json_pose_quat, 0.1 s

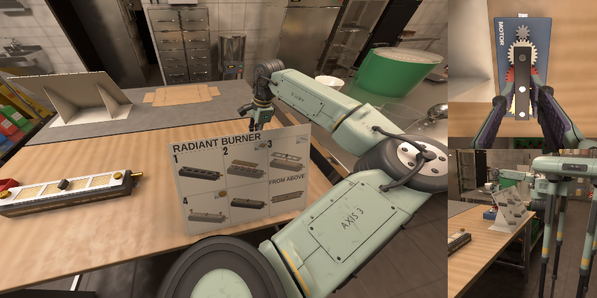R 704 -151 127, 0 1 -100, 98 18 0, 25. Base. Camera 237 -3 530, 70 -3 -71, -4 -100 0
{"arm": {"position": [0.704, -0.151, 0.127], "rotation": [0.004, -0.640, -0.769, -0.003], "gripper": 0.025}, "base": [0.000, 0.000, 0.000]}

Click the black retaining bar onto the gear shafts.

{"arm": {"position": [0.704, -0.151, 0.122], "gripper": 0.015}}
